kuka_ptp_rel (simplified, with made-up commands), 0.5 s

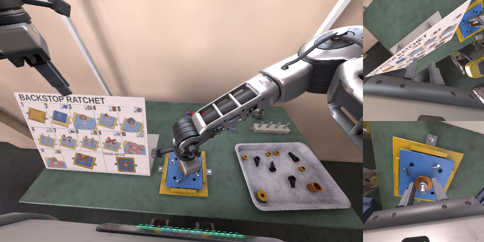R joints 96 6 -120 117 -99 61 -4, 277 3 53, 0 0 -100, 90 43 0, 43. L joints 136 69 -112 116 114 -103 0, 345 304 332, 0 0 -100, -73 -68 0, 30. Torso joints 470. Base. Head 4 50. Camera 117 5 499, 64 4 -77, 7 -100 0

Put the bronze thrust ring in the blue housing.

R: PTP_REL {A1 -1.59, A2 -0.56, A3 -1.21, A4 -1.14, A5 -1.72, A6 -0.73, A7 0.32}
R: GRIP(32.6)
